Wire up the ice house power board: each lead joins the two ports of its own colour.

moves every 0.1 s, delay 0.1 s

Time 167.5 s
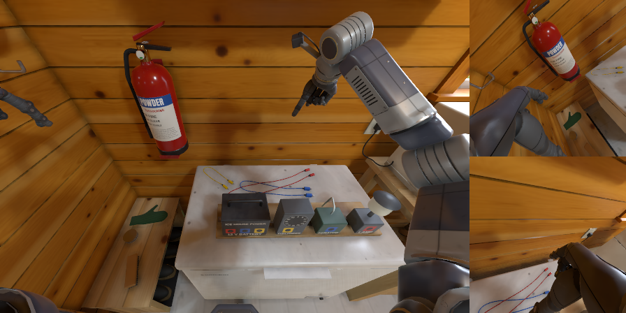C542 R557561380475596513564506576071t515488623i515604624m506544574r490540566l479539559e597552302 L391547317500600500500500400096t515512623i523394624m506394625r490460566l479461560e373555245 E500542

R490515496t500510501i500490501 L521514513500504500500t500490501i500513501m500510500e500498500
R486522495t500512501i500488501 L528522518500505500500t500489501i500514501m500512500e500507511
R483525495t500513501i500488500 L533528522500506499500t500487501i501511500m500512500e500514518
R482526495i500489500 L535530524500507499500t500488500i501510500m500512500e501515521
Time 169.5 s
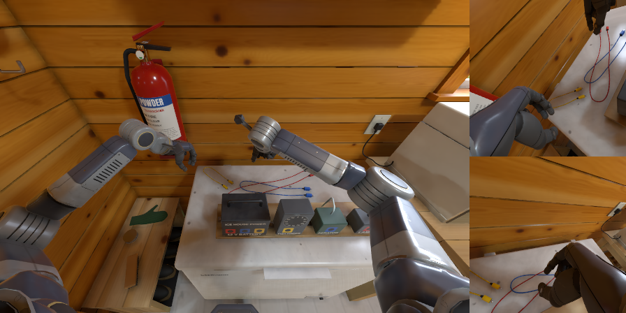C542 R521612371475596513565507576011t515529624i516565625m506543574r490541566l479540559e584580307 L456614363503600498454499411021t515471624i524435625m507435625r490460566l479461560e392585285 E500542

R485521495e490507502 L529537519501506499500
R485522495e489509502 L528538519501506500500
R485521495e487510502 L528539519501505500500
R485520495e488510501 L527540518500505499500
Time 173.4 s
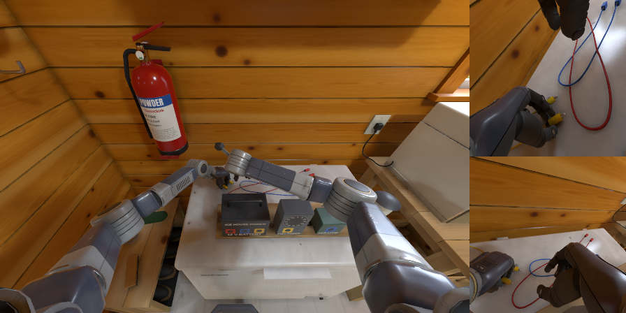C542 R506634367475596513566507575014t515526625i515567626m506543575r490540566l478539560e572590309 L485669382504600497437500423014t515468625i524440626m506439625r490460566l478461560e425603300 E500542

Lt500500499i500501499m500505500
Lt500500499m500504500
hold
Lt501487497i499507499m500502499r500500498l500500499
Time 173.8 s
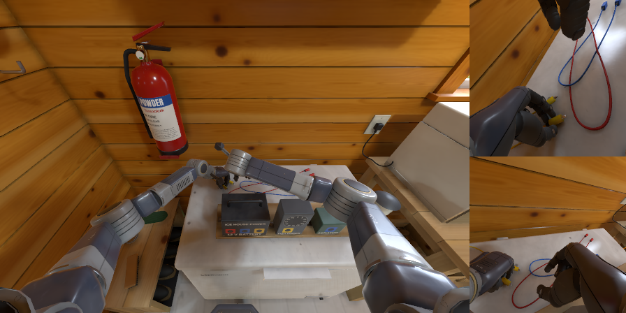C542 R506634367475596513566507575014t515526625i515567626m506543575r490540566l478539560e572590309 L485669382504600497437500423010t515468624i524442625m506444625r490460566l478461560e425603300 E500542

R500499498 Lt502476492i498512496m500506496r500500497l501500497
Lt503470487i497516494m499511493r500500497
Lt503472488r500500497l501499497
L500497499r500500497
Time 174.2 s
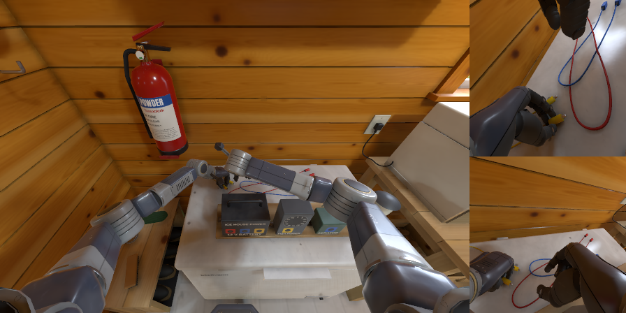C542 R506634367475596513566507575014t515526625i515567626m506543575r490540566l478539560e572590309 L485669382504600497437500423006t515465624i524443626m506444624r490460564l479461557e425603300 E500542

R500500500 L500494499r500500497l500500498
R500500501 L500491499r500500497l500500498
R500500501 L500489498
R499501501 L499488498t504472488r500499497l500499498
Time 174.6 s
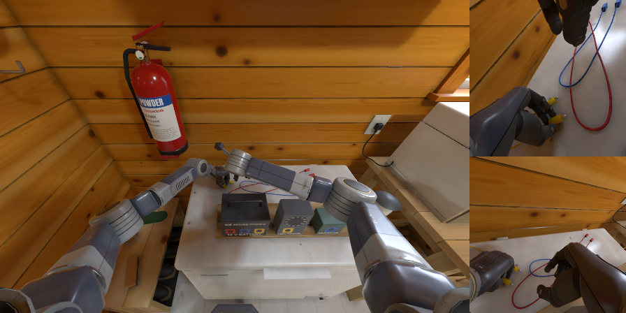C542 R505635367475596513566507575014t515526625i515567626m506543575r490540566l478539560e572590308 L485667382504600497437500423006t515465624i525443626m505444624r490460560l479460554e424602299 E500542

R499502502 L497488498
R499504504 L493486497
R497506507 L487485494r499499498l500499498
R496511512 L479488492500499500500e481498493
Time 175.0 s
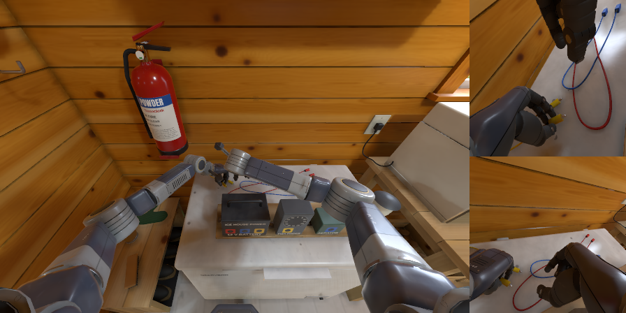C542 R505636369475596513566507575014t515526625i515567626m506543575r490540566l478539560e571590309 L484662381504600497437500423006t515465624i525443626m505444624r490459558l479459552e421601299 E500542

R494518517 L470493489e477500488
R494522519 L467498488r500498499
R494522517 L471502489
R495522515e483502502 L478503491499499500500
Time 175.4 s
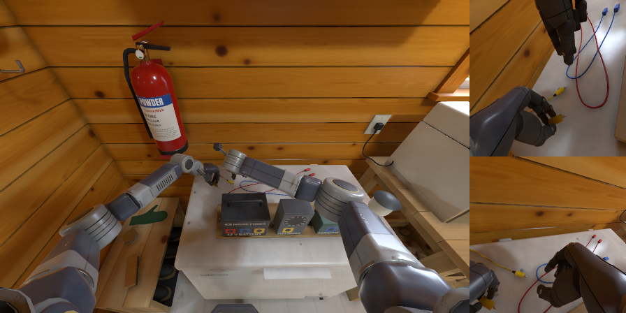C542 R503643376475596513566507575014t515526625i515567626m506543575r490540566l478539560e566591309 L472658378504600497437501422006t515465624i525443626m505444624r490458556l478458551e411601293 E500542

R496524514501501500500e483502501 L486501494
R497523511 L493500496
R498521507
R500514504
